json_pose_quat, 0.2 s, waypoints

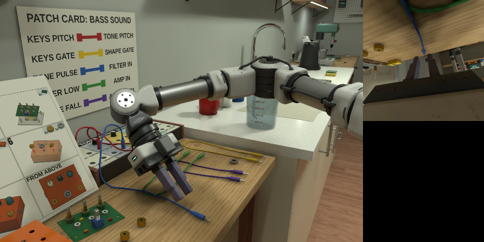R 624 81 15, -70 8 -71, -11 -99 0, 22. Base. Camera 339 546 342, 50 -81 -30, -85 -52 0
{"arm": {"position": [0.624, 0.081, 0.015], "rotation": [0.020, -0.922, 0.054, 0.382], "gripper": 0.022}, "base": [0.000, 0.000, 0.000]}

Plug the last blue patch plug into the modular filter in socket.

{"arm": {"position": [0.613, 0.082, 0.012], "rotation": [0.022, -0.922, 0.058, 0.382]}}
